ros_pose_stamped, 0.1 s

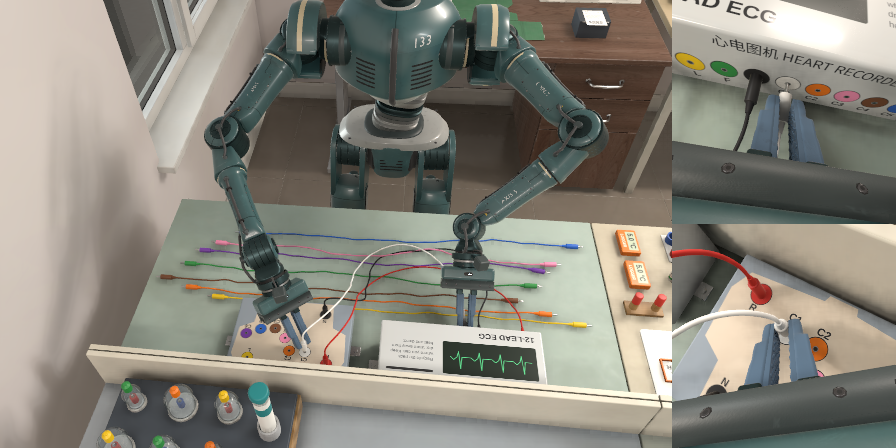R 676 -150 74, 49 43 -76, 66 -75 0, 11. L 577 195 44, 77 2 -64, 2 -100 -1, 11. Base. Camera 1301 48 1145, -66 -12 -74, -13 99 -4
right_pose: {position: {x: 0.6759, y: -0.1496, z: 0.0738}, orientation: {x: -0.878, y: -0.331, z: -0.323, w: 0.121}}
right_gripper: {position: 0.0106}
left_pose: {position: {x: 0.5767, y: 0.1951, z: 0.0441}, orientation: {x: -0.905, y: -0.005, z: -0.426, w: 0.009}}
left_gripper: {position: 0.0105}
base: {forward: 0.0000, left: 0.0000, turn_left: 0.000}

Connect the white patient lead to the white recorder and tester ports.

right_pose: {position: {x: 0.6755, y: -0.1501, z: 0.0662}, orientation: {x: -0.879, y: -0.331, z: -0.320, w: 0.121}}
right_gripper: {position: 0.0000}
left_pose: {position: {x: 0.5835, y: 0.1954, z: 0.0442}, orientation: {x: -0.904, y: -0.002, z: -0.428, w: 0.009}}
left_gripper: {position: 0.0000}
base: {forward: 0.0001, left: 0.0000, turn_left: 0.000}
